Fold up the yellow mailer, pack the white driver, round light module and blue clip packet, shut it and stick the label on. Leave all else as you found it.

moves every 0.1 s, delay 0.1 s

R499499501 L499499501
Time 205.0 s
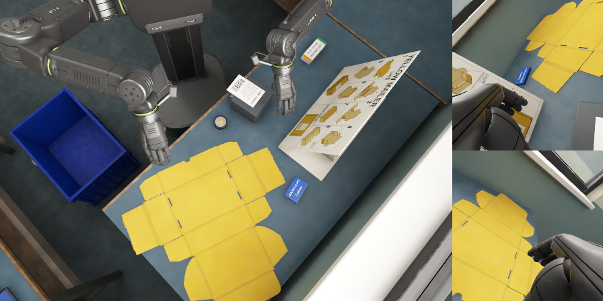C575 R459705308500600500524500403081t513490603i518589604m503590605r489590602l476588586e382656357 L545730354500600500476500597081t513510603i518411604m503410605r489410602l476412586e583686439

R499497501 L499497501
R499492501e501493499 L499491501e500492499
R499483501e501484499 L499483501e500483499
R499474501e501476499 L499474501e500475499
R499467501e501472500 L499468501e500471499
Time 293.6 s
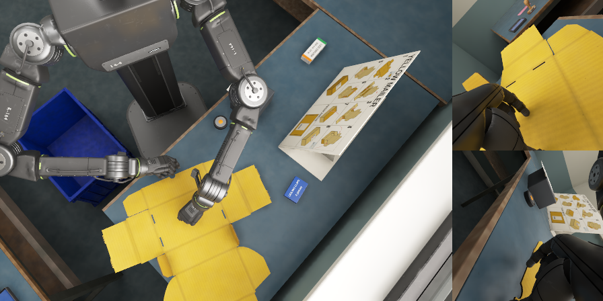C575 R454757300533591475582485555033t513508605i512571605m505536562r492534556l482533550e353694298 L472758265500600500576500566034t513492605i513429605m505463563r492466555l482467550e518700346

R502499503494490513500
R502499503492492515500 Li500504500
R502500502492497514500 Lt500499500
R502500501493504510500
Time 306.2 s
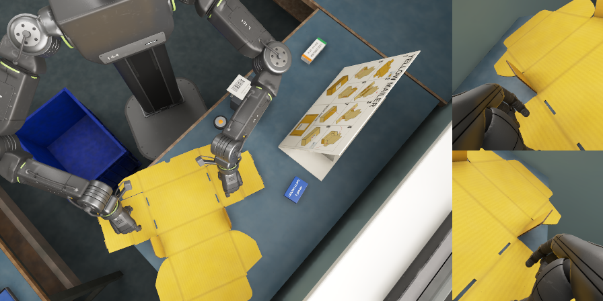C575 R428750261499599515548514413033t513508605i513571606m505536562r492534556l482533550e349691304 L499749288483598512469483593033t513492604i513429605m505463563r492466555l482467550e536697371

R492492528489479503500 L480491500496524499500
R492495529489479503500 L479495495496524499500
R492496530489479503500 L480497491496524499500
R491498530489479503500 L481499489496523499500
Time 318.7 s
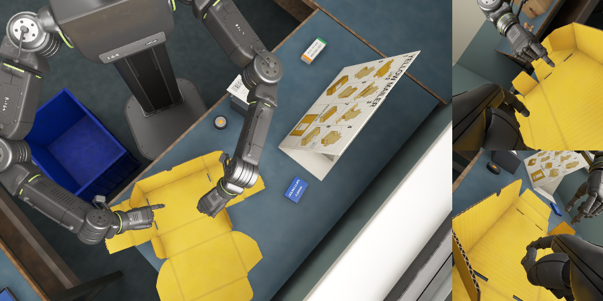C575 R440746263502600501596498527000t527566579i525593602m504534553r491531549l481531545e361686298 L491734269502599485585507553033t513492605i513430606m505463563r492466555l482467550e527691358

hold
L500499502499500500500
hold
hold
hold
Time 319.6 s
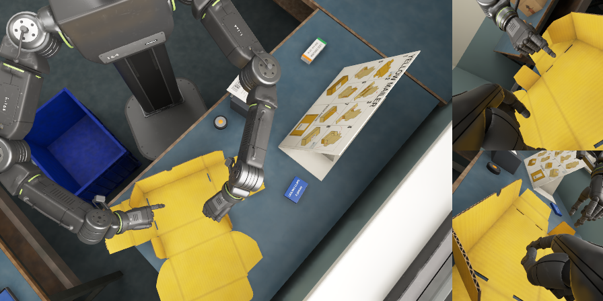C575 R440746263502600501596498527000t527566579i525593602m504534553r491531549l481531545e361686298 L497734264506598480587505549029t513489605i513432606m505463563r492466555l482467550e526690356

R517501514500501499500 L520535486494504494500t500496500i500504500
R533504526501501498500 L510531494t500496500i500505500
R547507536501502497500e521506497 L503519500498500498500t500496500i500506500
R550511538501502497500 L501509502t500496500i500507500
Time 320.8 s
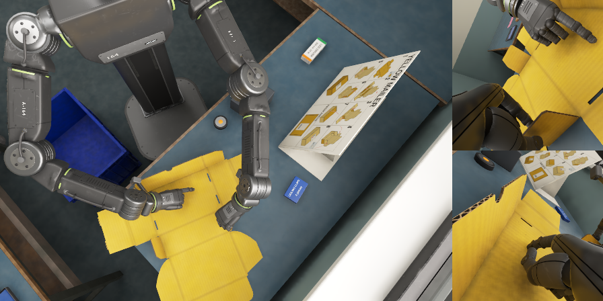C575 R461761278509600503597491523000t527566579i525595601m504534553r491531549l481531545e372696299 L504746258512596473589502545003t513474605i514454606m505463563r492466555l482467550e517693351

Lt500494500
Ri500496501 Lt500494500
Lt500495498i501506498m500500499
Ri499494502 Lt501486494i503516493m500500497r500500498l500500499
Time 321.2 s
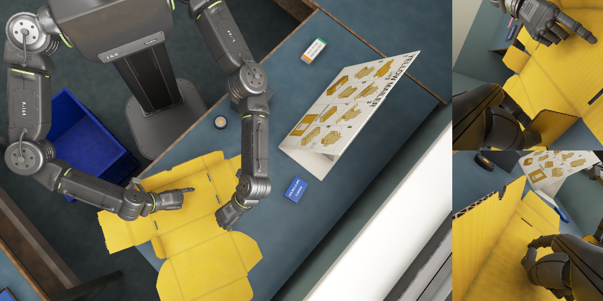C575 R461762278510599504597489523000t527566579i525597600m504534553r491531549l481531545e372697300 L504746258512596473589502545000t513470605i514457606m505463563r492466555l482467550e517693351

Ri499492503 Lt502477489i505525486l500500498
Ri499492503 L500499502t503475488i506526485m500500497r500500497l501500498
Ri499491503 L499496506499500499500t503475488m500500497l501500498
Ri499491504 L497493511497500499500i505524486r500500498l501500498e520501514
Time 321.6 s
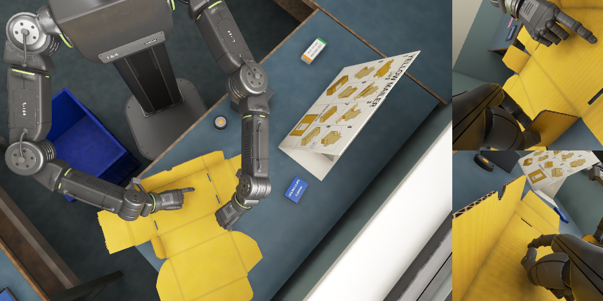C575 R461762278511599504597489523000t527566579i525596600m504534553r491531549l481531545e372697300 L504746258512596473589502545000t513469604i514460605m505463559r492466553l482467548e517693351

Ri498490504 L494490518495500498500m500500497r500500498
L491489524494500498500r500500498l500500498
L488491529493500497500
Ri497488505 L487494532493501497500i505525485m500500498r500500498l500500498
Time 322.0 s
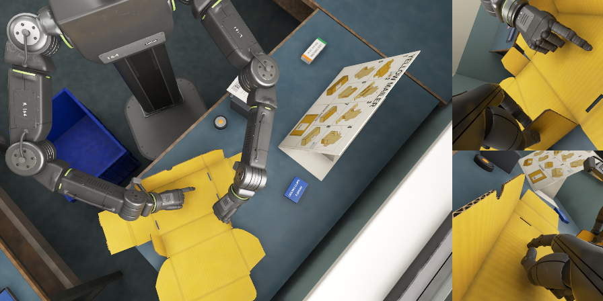C575 R462762278511599504597489523000t527566579i527596600m504534553r491531549l481531545e372697300 L502744264515593467589502545000t512468604i514459605m505463556r492467551l482467546e525694358

R499506500 L486499532493501498500
Ri495487505 L487502529494501498500
L490503521m500499498r500499499l500499499
Ri494487505
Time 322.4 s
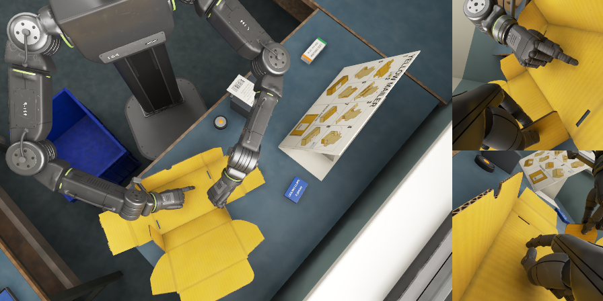C575 R462762279510599504597489523000t527566579i528596600m504534553r491531549l481531545e372697300 L498743273518590459589503545000t512468604i514459605m505463555r492467549l482467544e534696368

Ri494486505
Ri493485505 Lt505476489r499499499l500499499
hold
Ri493484505
Ri492484505 L499502506500499500500
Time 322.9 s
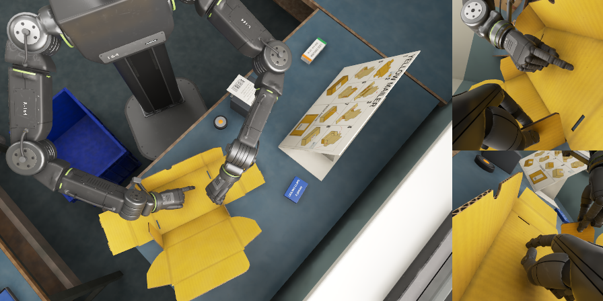C575 R462762279510599504597489523000t527566579i528596600m504534553r491531549l481531545e372697300 L497743275518589459589503545000t512468604i514459605m505462553r491465548l482465543e536697371

Ri492483505 L498504515499496499500r500499499
Ri492482505 L497507521498495499500
Ri491482505 L494509523497497499500
Ri491481505 L493511520496499498500
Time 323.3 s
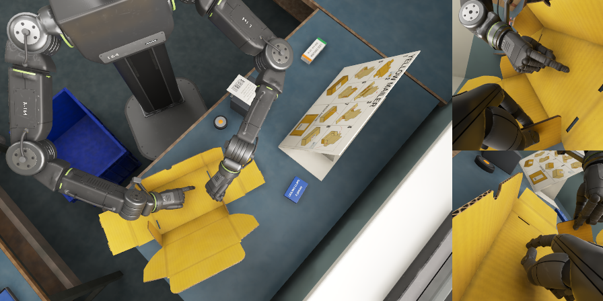C575 R462762279510599504597489524000t527566579i527595601m504534553r491531549l481531545e372697300 L497744278520588458588503547000t511468604i514459605m505462553r491464547l482465543e537697374

Ri491481505 L492512517496500498500
Ri491480505 L494512513497500498500t507476488
Ri490480505 L495511509
R497495498i490479505e501490496 L497509505
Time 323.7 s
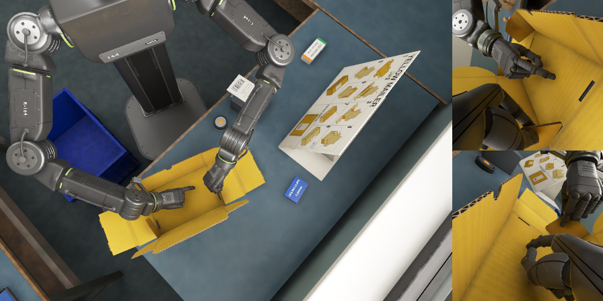C575 R462761279511599504596489524000t527566579i526595601m504534553r491531549l481531545e372697300 L495748283522586453588504548000t511468604i514459605m505462553r491464547l482465543e539700379

R497475497e496479492
R497454497499502502500i493480504e490470490
R498439499499504500500i500495501
R490438497500505498500i504510499
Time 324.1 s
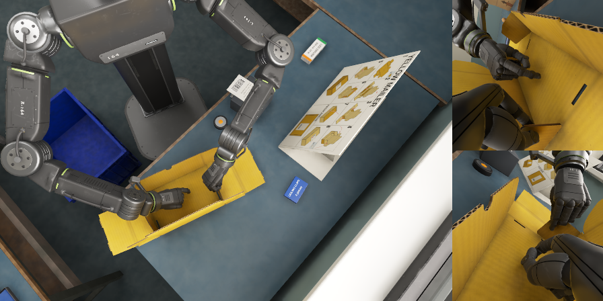C575 R462755278509600504597490523000t527566579i517575606m504534553r491531549l481531545e371693298 L495750284522585453588504548000t511468604i514459605m505462553r491464547l482465543e539701380

R478447490500506497500i505513498
R463462482500506497500i506512497
R451479475500506496500i504507498
R444492472501506496500i503506498e461496513 Lt508476489
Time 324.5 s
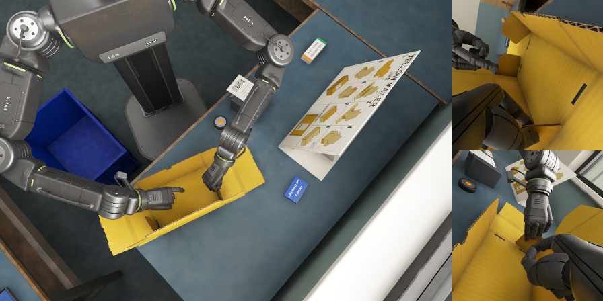C575 R456737275512599502598488517000t527566579i522586604m504534553r491531549l481531545e361684297 L495750285522585453588504548000t511468604i514459605m505462553r491464547l482465543e539701380

R441499470501506496500
R441501470501506496500i500502499
R442502470500506497500
R442502470500505497500
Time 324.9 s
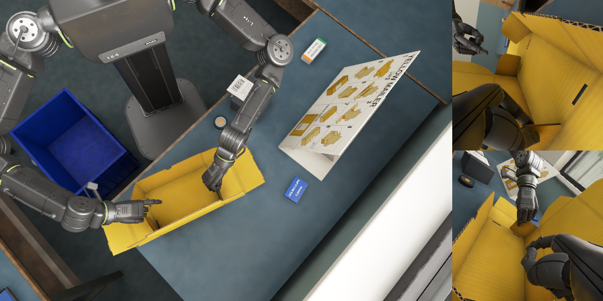C575 R437735265517599502598483510000t527566579i524592602m504534553r491531549l481531545e348683302 L494750284522585453588504548000t512468604i515459605m505462553r491464547l482465543e539701380

R442502470500506497500
R441505471500505497500e483500511
R442510473500505497500e487501509
R443518476e493504506
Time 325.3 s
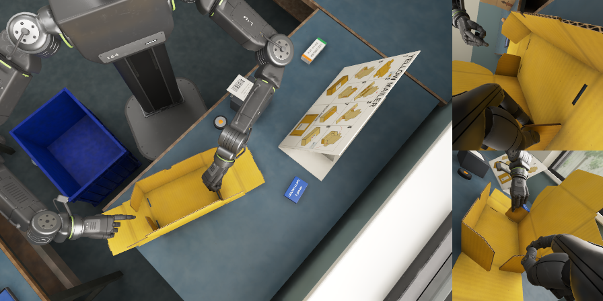C575 R417736255521598501598479503000t527566579i524592602m504534553r491531549l481531545e339683308 L494750284522585453588504548000t512468604i515459605m505462553r491464547l482465543e539701380

R445525479
R446530482
R447532482
R457527486
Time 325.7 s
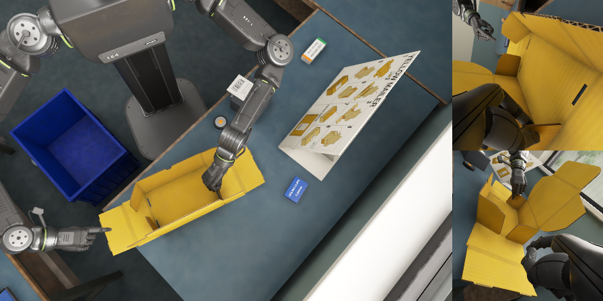C575 R398743247523597500597477501000t527566579i524592602m504534553r491531549l481531545e337686310 L494750284522585453588504548000t512468604i515459605m505462553r491464547l482465543e539701380

R474516492
hold
R498501501
hold
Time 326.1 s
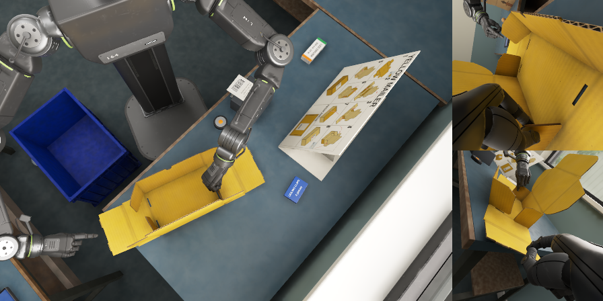C575 R387750243523597500597477501000t527566579i524592602m504534553r491531549l481531545e340689309 L494750284522585453588504548000t512468604i515459605m505462553r491464547l482465543e539701380

hold
R503522501 L501503501t508475488i505524486
R506541502
R510542505 L501504501
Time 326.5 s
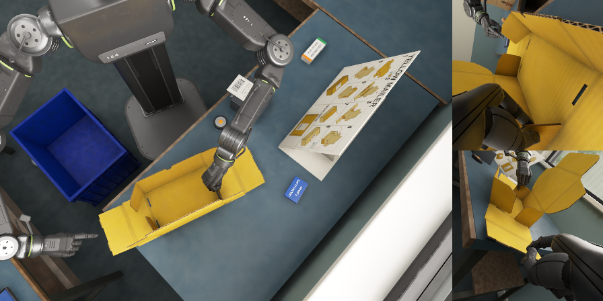C575 R387751243523597500597477501000t527566579i524592602m504534553r491531549l481531545e341690309 L494750284522585453588504548000t512468604i515459605m505462553r491464547l482465543e539701380

R513524507
R514499508e495496501 L501504501
R515482508
R515476508
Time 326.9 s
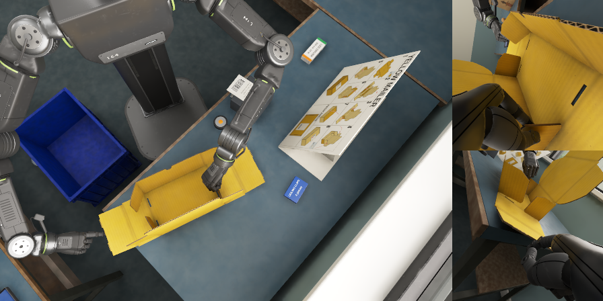C575 R390762245523597500597477501000t527566579i524592602m504534553r491531549l481531545e345695308 L494750285522585453588504548000t512468604i514459605m505462553r491464547l482465543e539701380

R518478510
R521483511i501502499
R523490512
R524499513i501503499
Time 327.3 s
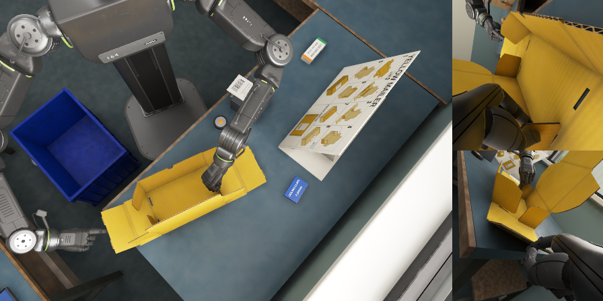C575 R396755247523597500597477500000t527566579i523590603m504534553r491531549l481531545e340691309 L494750285522585453588504548000t513469604i514459605m505462553r491464547l482465543e539702380

R524507513 L500503500
R521515511i501503499
R519520509 L499503500
R515520508
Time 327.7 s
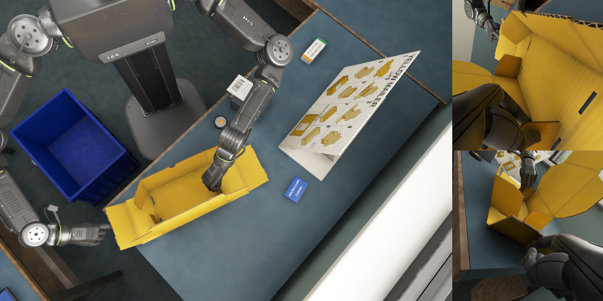C575 R403756251523597500597477501000t527566579i524593602m504534553r491531549l481531545e340691310 L494750284522585453588504548000t514469604i514459605m505462553r491464547l482465543e539702380

R513516507 L499504500
R510506506 L498504501
R508498505i501500500 L498504501
R506490504i501500500 L498504501
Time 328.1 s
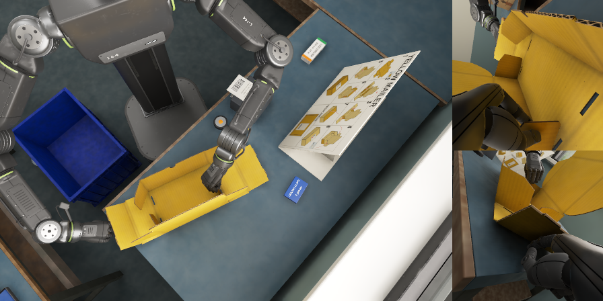C575 R408762253523597500597477501000t527566579i524593602m504534553r491531549l481531545e343695309 L494750284522585453588503548000t514469604i514459605m505462553r491464547l482465543e538702380

R506486504i500500499e497490498
R507482504i500501499 L499504501
R509480505
R512479506i500501500
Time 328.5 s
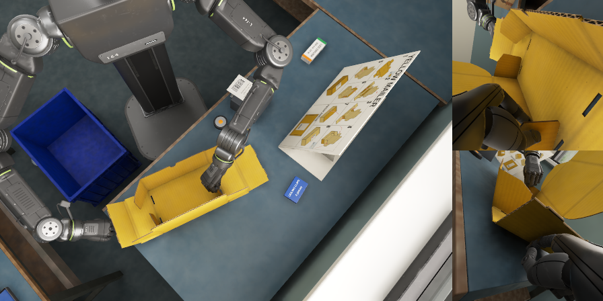C575 R410758254523597500597477501000t527566579i525591602m504534553r491531549l481531545e342692309 L493750284523585453588504548000t514469604i514459605m505462553r491464547l482465543e538702379

R514478507500501501500i500504499
R515478510501506501500
R515480512502510501500i500506498
R510485511502509500500i500505498 L500503501500500500500
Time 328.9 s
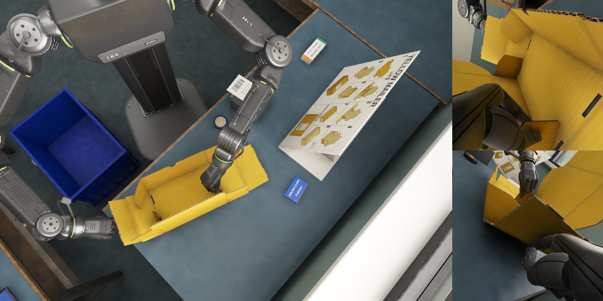C575 R414752256522598500597478499000t527566579i524590603m504534553r491531549l481531545e340689309 L493750284522585453588503548000t515469604i514459605m505462553r491464547l482465543e538702379

R506492507
Ri501504498
Ri501504498 Lt505476489i506525486
hold
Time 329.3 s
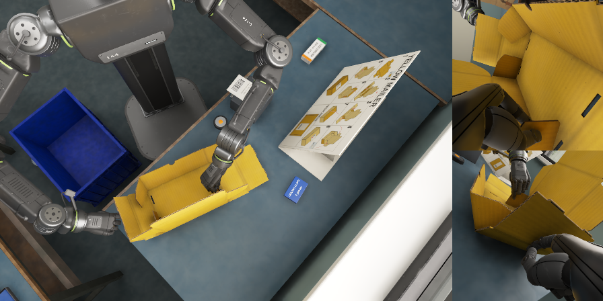C575 R416748259522598500597478491000t527566579i524592602m504534553r491531549l481531545e337686310 L493750284523585453588504548000t515469604i514459605m505462553r491464547l482465543e538702380

R501499501
R506495507501505501500
R514489518503512503500i501502499
R520484525504517503500
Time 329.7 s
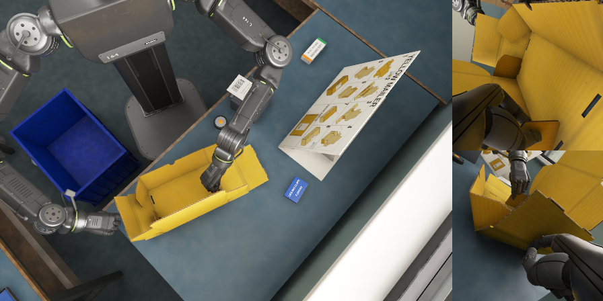C575 R416748259522598500597478490000t527566579i524593601m504534553r491531549l481531545e337686310 L493750284523585453588503548000t515469604i514459605m505462553r491464547l482465543e538702380

R519483524504517503500
R516484520503514502500
R513486517503513502500
R513488516503512502500i501502499e500487497
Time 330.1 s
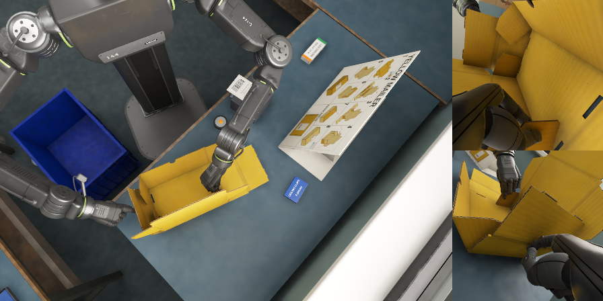C575 R422743266518598500594483471000t527566579i524592602m504534553r491531549l481531545e334680311 L493750284523585453588503548000t515469604i514459605m505462553r491464547l482465543e538702379

R515489516503512502500e504491495 Lt504476488i506525485
R517490517503512502500i502502500
R518490517503512502500i502502500
R517491517502512502500i502503499
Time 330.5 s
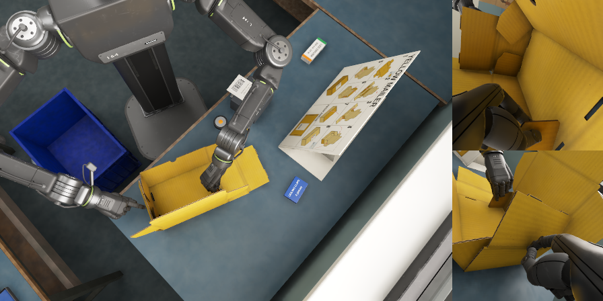C575 R427740271516599501589486457000t527566579i523592602m504534553r491531549l481531545e334677310 L493750284523585453588503548000t514469604i514459605m505462553r491464547l482465543e538702379

R515493515502512502500i502504499
R513495515502512502500
R513496514502513502500i503504498
R513497514502513503500i503499500 Lt503476489
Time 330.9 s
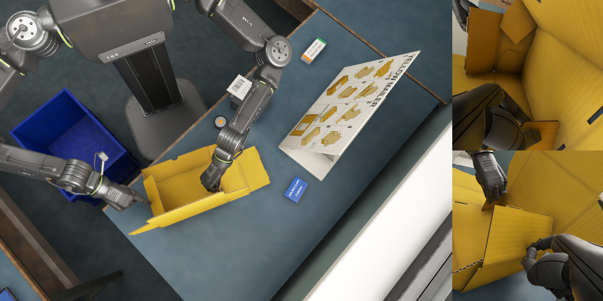C575 R431737276514599501583489445000t527566579i523592603m504534553r491531549l481531545e336678309 L493750284523585453588503548000t514469604i514459605m505462553r491464547l482465543e538702379

R512497513502512503500i503499500
R511498513502512503500i504502498
R511497513503512503500i504504497
R513497515503514503500i504503498
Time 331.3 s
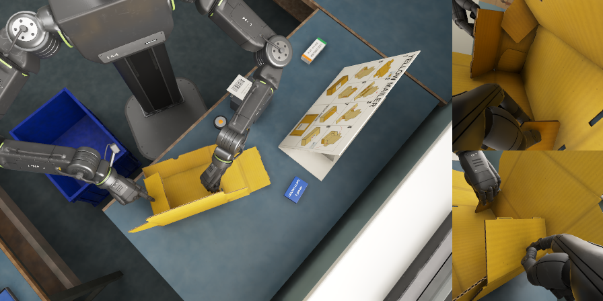C575 R435736280512599501573492433000t527566579i523592603m504534553r491531549l481531545e339680307 L493750284523585453588503548000t514469604i514459605m505462553r491464547l482465543e538702379

R517498518503518504500i504503498
R517498518503517504500
Ri503501499
Ri503501499
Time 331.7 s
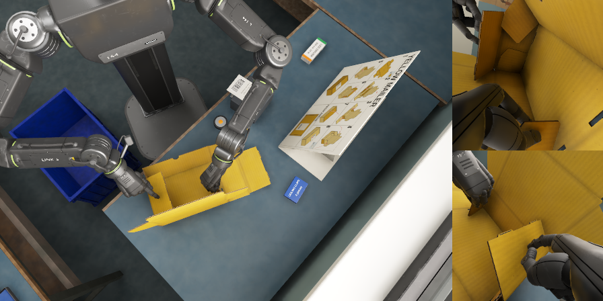C575 R440734285509600502559496420000t527566579i525596600m504534553r491531549l481531545e346683303 L493750284523585453588503548000t514469604i514459605m505462553r491464547l482465543e538702379

R501502503501501502500i503499500
Ri503498501
hold
Ri502497502
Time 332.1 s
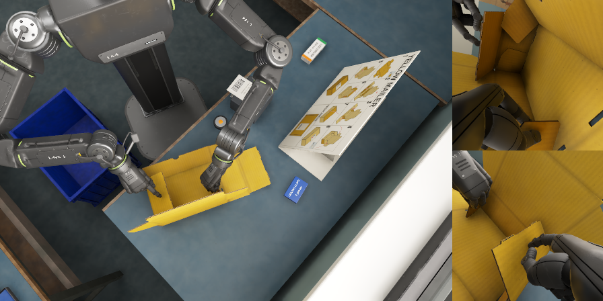C575 R441734286508600502555497417000t527566579i525597599m504534553r491531549l481531545e348684302 L493750284523585453588504548000t514469604i514459605m505462553r491464547l482465543e538702379

Ri499494503
Rt500494507i498494503m500499504r500500501
Rt497476521i496494504m500500520r500496509l501499504
Rt492451527i496493504m499522545r499508538l501499523
Rt489437519i496493504m499550547r498540552l498518543
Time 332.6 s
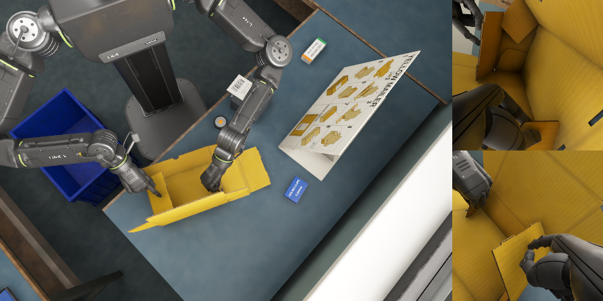C575 R441734286508600502556497417000t527559587i524597601m504532559r492530551l482531546e349684302 L493750284522585453588504548000t514469604i514459605m505462553r491464547l482465543e538702379

Rt488445505i496493503m499550531r498555542l493549539
Rt492464497r499552517l493554520
Ri498495501m500518499l498539499 Lt503476489i506526484
Ri498496501r500513498l500517494
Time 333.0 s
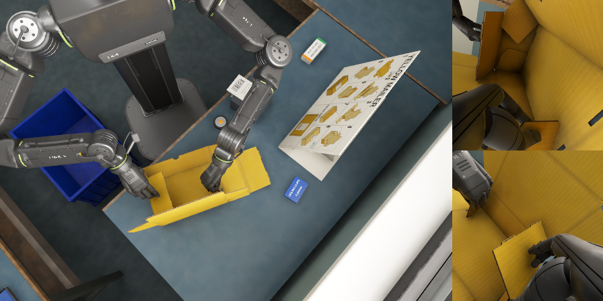C575 R441734286508600502556497417078t515495605i519592603m503580606r490578604l476570593e349684302 L493750284522585453588504548000t514469604i514459605m505462553r491464547l482465543e538702380

Ri499495501r500505499l501508496
Ri500495502m500502500
hold
hold
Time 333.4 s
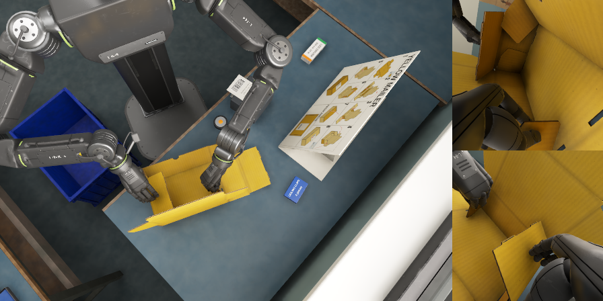C575 R441734286508600502556497417081t513489603i517591603m503590605r490590602l476587586e349684302 L493750284522585453588504548000t514469604i514459605m505462553r491464547l482465543e538702379

Ri501495502
R499503505500501500500
R499504513498505498500i501495502
R499505522496508496500
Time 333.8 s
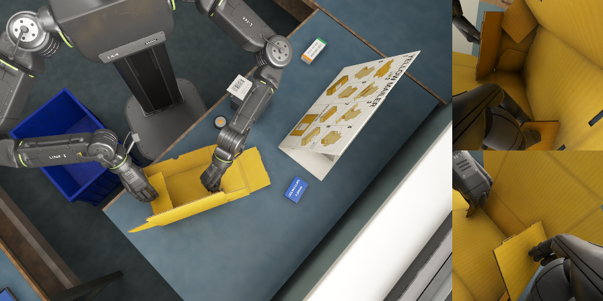C575 R441734287509600502555497417081t513489603i517590604m503590605r490590602l476588586e349684302 L493750284522585453588504548000t514469604i514459605m505462553r491464547l482465543e538702379

R500506528495510495500e505514502
R500507526493509494500i502496501 Lt502476489
R500510518488506494500
R499512509483502493500
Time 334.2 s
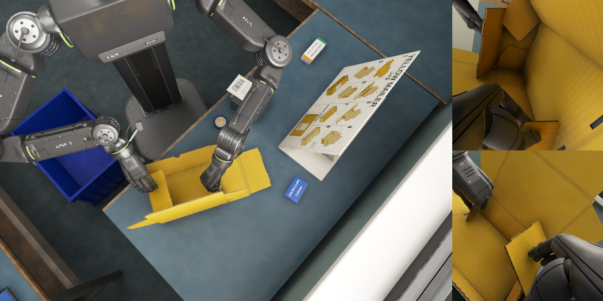C575 R441735294515599493545486412081t513489603i517588604m503590605r490590602l477588586e349688303 L493750284522585453588504548000t514469604i514459605m505462553r491464547l482465543e538702379

R499513504480500493500
R499513502479499493500
R500513501478500493500
R501513499481500494500
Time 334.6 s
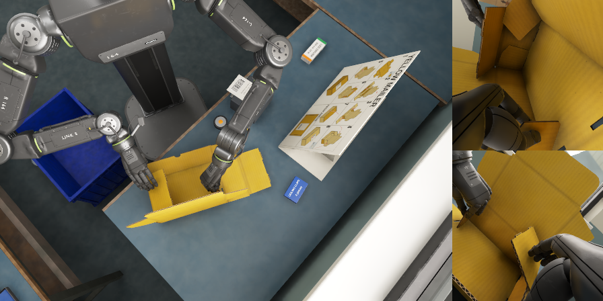C575 R442738295524592470542462417081t513489603i517589604m503590605r490590602l477588586e349695306 L493750284522585453588504548000t513469604i514459605m505462553r491464547l482465543e538702379

R502514493488500496500i502495502e500518510
R503513490t499503501i502494502e500511506
R502510491i501493502e500507504
Rt499503501
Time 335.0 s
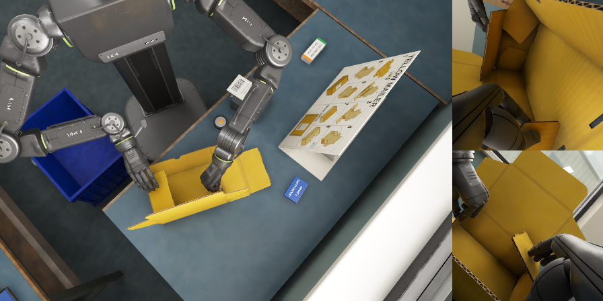C575 R443741292529586457539449424081t513488603i518588604m503590605r490590602l477588586e349701310 L493750284523585453588504548000t513469604i514459605m505462553r491464547l482465543e538702379

Rt500503501i501492502
Ri501492502
R500506498501500502500t500504501i501491502
Rt500503501i500490503m500498500r500498500l500499501
R501505497t500502501i500488502m500492500r500492500l500494503
R502503495i500485501m500488500r500488500l500491504
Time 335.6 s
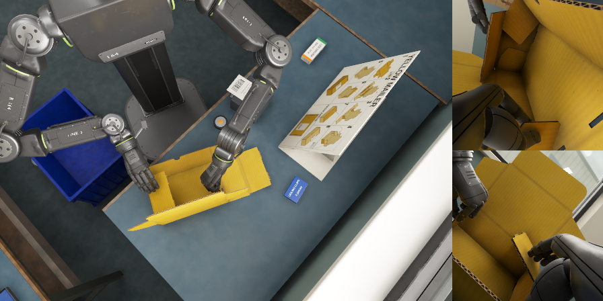C575 R443741292529585457539448424081t512488603i518587605m503590605r490590603l477588586e348702310 L493750284523585453588504548000t513469604i514459605m505462553r491464547l482465543e538702379

R502503494i500488500m500488500r500489500
R502503494i501487500m500488500r500489500l500494503
R502503495i501485501m500488500r500490500l500492502
R501503495t501512504i500495501m500499500r500498500l500497501
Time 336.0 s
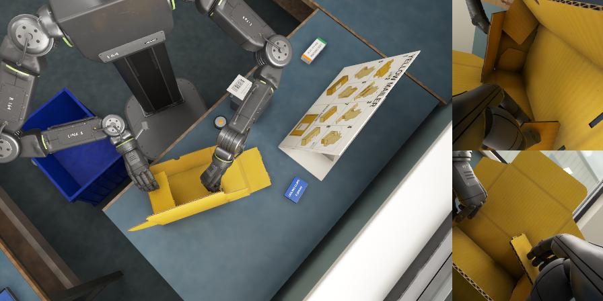C575 R444741291529585457539448424081t512485602i517580605m503578605r490576603l476579590e349701310 L493750284522585453588504548000t513469604i514459605m505462553r491464547l482465543e538702379

R500503497
R501505496t500511503i501495501m501501500r500501500l501500500
R503503495t500510502i501493501
Rm500498500l500498501
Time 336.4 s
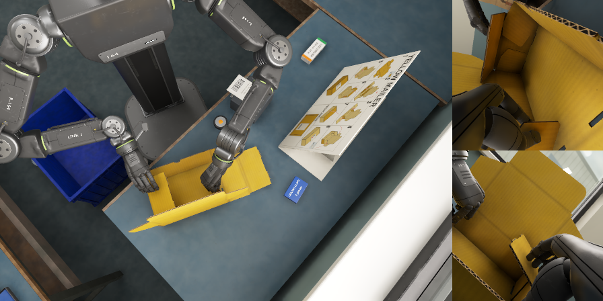C575 R444740289529585456539448424074t512492604i517580605m503577605r490573603l477575591e349701309 L493750284523585453588504548000t513469604i514459605m505462553r491464547l482465543e538702379

R503502496t502509502i501492501
R502501497t502510502i501492501m500498500
R502501496t502513503i501490501m500496500r500498500l500498500
R502501497t502515503
